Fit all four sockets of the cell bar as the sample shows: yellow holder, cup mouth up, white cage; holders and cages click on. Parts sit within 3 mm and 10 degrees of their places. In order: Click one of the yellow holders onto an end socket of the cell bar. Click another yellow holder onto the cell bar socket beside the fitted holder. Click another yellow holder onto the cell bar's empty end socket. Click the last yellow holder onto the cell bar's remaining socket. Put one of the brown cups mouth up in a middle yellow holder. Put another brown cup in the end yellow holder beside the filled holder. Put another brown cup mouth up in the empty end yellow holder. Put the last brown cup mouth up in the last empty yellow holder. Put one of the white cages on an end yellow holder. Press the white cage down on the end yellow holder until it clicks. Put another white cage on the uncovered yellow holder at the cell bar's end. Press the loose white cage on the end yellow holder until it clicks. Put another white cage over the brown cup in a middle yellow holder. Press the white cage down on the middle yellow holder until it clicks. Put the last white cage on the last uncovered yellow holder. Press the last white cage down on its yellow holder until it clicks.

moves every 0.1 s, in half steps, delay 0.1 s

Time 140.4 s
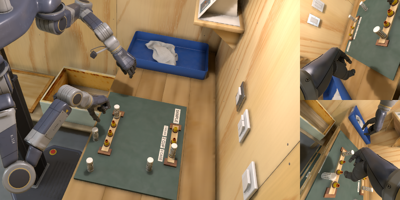C545 R459713439529595490537499593021t515522624i515572625m506544574r490540566l479539559e405693355 L486705503522595523428500569011t515471624i515435625m507457574r491460566l478461560e420663579

R476526468499504503500e443500483
R492524489
R499516498
hold
hold
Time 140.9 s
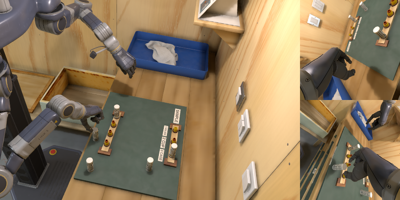C545 R454719431527596488540500592021t515522624i515572625m506544574r490540566l479539559e392693351 L485705503522595523428500569011t515471624i515435625m507457574r491460566l478461560e420663579

hold
hold
R497512499
R497526499
R499532498
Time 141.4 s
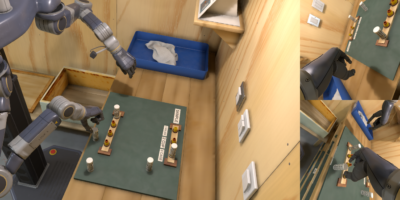C545 R454721431526596488540500592021t515522624i515572625m506544574r490540566l479539559e391694351 L485705503522595523428500569011t515471624i515435625m507457574r491460566l478461560e420663579

R499530498
R497524499
R498516501
hold
hold
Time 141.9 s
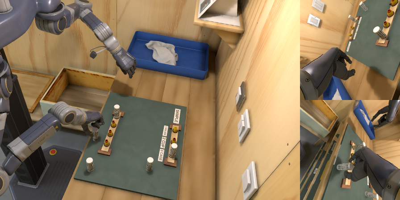C545 R454728431526596488540500592021t515522624i515572625m506544574r490540566l479539559e388695352 L485705503522595523428500569011t515471624i515435625m507457574r491460566l478461560e420663579

R497500499
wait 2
Rt500504500i500497500
hold
Rt500504500i500496500
Rt500504500i500496500
hold
